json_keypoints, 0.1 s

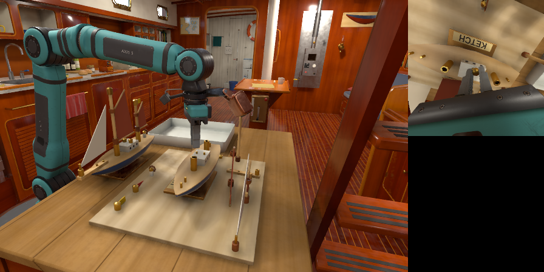R 733 -131 957, 0 1 -100, -43 90 1, 15. Base. Camera 886 -779 1224, -18 92 -35, 98 20 2
{"arm": {"points": [733.1, -131.6, 1077.0, 740.8, -146.3, 956.9, 725.7, -114.8, 957.1]}, "base": [0.0, 0.0, 0.000]}

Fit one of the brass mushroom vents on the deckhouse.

{"arm": {"points": [740.2, -137.8, 1071.8, 747.2, -151.0, 951.8, 734.3, -123.6, 951.8]}, "base": [-0.1, -0.2, 0.000]}
